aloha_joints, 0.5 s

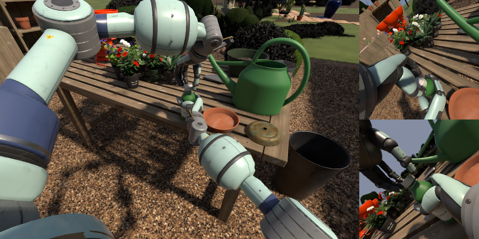R joints 54 -19 -67 51 -41 -29 168, 645 328 845, 34 94 -8, 94 -34 3, 15, tips 15 32 122, 20 66 123, 4 58 122, -12 64 122. L joints 114 35 -114 84 75 -94 110, 638 292 916, 1 -1 -100, -43 -90 0, 43, tips 14 -19 124, 21 -76 125, 3 -77 126, -12 -72 122. Torso joints 244. Camera 121 42 1202, 68 39 -62, 49 -87 -1
[1.997, 0.611, -1.991, 1.474, 1.315, -1.643, 1.924, 0.45, 0.014, -0.019, 0.124, 0.021, -0.076, 0.125, 0.003, -0.077, 0.126, -0.012, -0.072, 0.122, 0.943, -0.339, -1.166, 0.886, -0.717, -0.513, 2.936, 0.16, 0.015, 0.032, 0.122, 0.020, 0.066, 0.123, 0.004, 0.058, 0.122, -0.012, 0.064, 0.122, 0.244]

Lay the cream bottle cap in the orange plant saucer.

[1.974, 0.909, -1.899, 1.668, 1.303, -1.098, 0.954, 0.45, 0.014, -0.017, 0.124, 0.021, -0.076, 0.126, 0.004, -0.076, 0.125, -0.012, -0.076, 0.122, 0.937, -0.338, -1.163, 0.880, -0.741, -0.507, 2.956, 0.00, 0.015, 0.050, 0.116, 0.020, 0.054, 0.121, 0.004, 0.057, 0.122, -0.012, 0.064, 0.122, 0.244]
